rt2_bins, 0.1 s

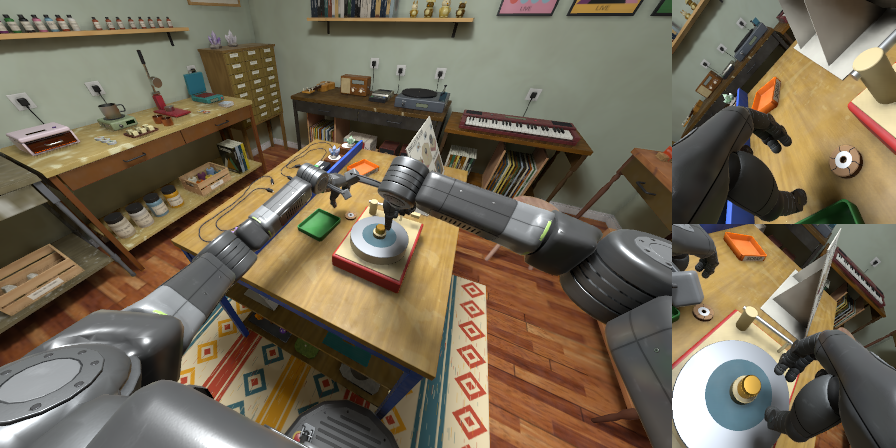R 533 49 176, 6 1 -100, 100 -6 6, 36, tips 15 21 124, 24 72 125, 6 73 125, -10 40 66, -21 39 60. L 698 251 81, 27 5 -96, -94 24 -25, 51, tips 15 -14 124, 24 -80 126, 6 -80 125, -10 -40 66, -21 -40 59. Base. Camera 60 32 577, 69 25 -68, 34 -94 0

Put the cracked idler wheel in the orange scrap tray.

0 122 113 132 129 117 137 159 128 128 128 128 128 128 128 128 128 128 128 128 128 128 128 128 122 127 125 136 139 121 128 128 128 128 128 128 128 128 128 128 128 128 128 128 128 128 128 128
